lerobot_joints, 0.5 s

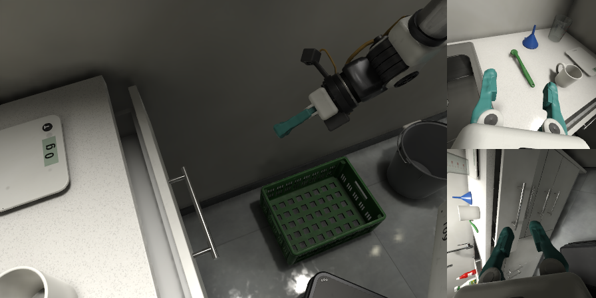R joints 38 25 8 139 -82 -49 -102, 414 -211 935, 64 52 -56, -6 -70 -71, 25. L joints 122 92 120 142 71 -58 37, 393 378 1150, 88 22 -41, 20 -97 -11, 72. Torso joints 655. Camera 354 131 1408, 25 -47 -85, -91 -41 -5
{"right_j1.pos": 38.0, "right_j2.pos": 25.1, "right_j3.pos": 7.8, "right_j4.pos": 139.1, "right_j5.pos": -81.7, "right_j6.pos": -48.6, "right_j7.pos": -101.9, "right_grip.pos": 35, "left_j1.pos": 121.6, "left_j2.pos": 91.9, "left_j3.pos": 120.0, "left_j4.pos": 142.3, "left_j5.pos": 71.2, "left_j6.pos": -57.5, "left_j7.pos": 37.3, "left_grip.pos": 100, "t1.pos": 655.3}

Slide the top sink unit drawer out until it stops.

{"right_j1.pos": 25.9, "right_j2.pos": 38.3, "right_j3.pos": 16.5, "right_j4.pos": 130.5, "right_j5.pos": -62.8, "right_j6.pos": -35.8, "right_j7.pos": -89.4, "right_grip.pos": 35, "left_j1.pos": 121.6, "left_j2.pos": 92.0, "left_j3.pos": 120.0, "left_j4.pos": 142.3, "left_j5.pos": 71.2, "left_j6.pos": -57.5, "left_j7.pos": 37.2, "left_grip.pos": 100, "t1.pos": 655.3}
